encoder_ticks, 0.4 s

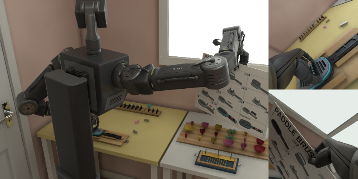R joints 120 70 -106 92 86 -68 23, 558 -402 1282, 0 0 -100, 100 0 0, 0, tips 12 30 105, 16 42 105, 4 41 103, -11 37 102, -23 41 92. L joints -51 26 -3 126 -15 -45 53, 230 282 842, 0 -1 -100, -95 -33 0, 29, tips 11 -11 104, 12 -66 105, 5 -38 52, -9 -36 47, -18 -35 43. Torso joints 870. Base. Camera -708 -958 1758, 66 64 -40, 68 -73 -4
3419,2850,847,3097,3032,1272,2305,0,12,30,105,16,42,105,4,41,103,-11,37,102,-23,41,92,1471,2338,2016,3484,1874,1532,2650,29,11,-11,104,12,-66,105,5,-38,52,-9,-36,47,-18,-35,43,870,0,0,2048

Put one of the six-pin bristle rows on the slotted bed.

3420,2850,848,3097,3032,1271,2306,0,11,45,99,16,32,102,4,40,102,-10,34,100,-23,41,92,1472,2339,2015,3482,1875,1532,2650,35,12,-6,104,12,-71,105,5,-38,53,-9,-36,47,-18,-35,43,870,0,0,2048
